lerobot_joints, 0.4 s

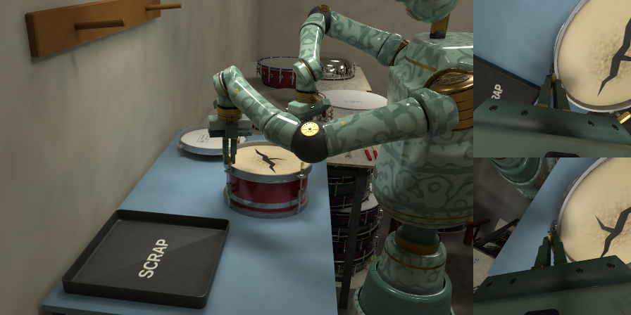R joints 117 27 -118 122 121 -78 149, 357 -98 160, -1 -1 -100, 62 78 -1, 7. L joints 74 13 -57 70 112 -136 -155, 555 97 159, 0 -1 -100, -96 -29 1, 7. Torso joints 388. Base. Camera 388 1235 649, 12 -91 -39, -99 -14 2
{"right_j1.pos": 116.7, "right_j2.pos": 26.7, "right_j3.pos": -117.6, "right_j4.pos": 122.1, "right_j5.pos": 121.0, "right_j6.pos": -78.0, "right_j7.pos": 149.1, "right_grip.pos": 7, "left_j1.pos": 74.4, "left_j2.pos": 12.8, "left_j3.pos": -57.4, "left_j4.pos": 70.0, "left_j5.pos": 112.3, "left_j6.pos": -136.1, "left_j7.pos": -154.7, "left_grip.pos": 6, "t1.pos": 388.2, "forward.pos": 0.0, "left.pos": 0.0, "turn_left.pos": 0.0}

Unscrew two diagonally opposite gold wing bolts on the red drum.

{"right_j1.pos": 110.3, "right_j2.pos": 29.0, "right_j3.pos": -111.0, "right_j4.pos": 121.9, "right_j5.pos": 120.6, "right_j6.pos": -86.0, "right_j7.pos": 109.3, "right_grip.pos": 0, "left_j1.pos": 78.0, "left_j2.pos": 14.7, "left_j3.pos": -64.4, "left_j4.pos": 69.7, "left_j5.pos": 113.7, "left_j6.pos": -129.1, "left_j7.pos": -114.3, "left_grip.pos": 0, "t1.pos": 389.6, "forward.pos": 0.0, "left.pos": 0.1, "turn_left.pos": 0.0}
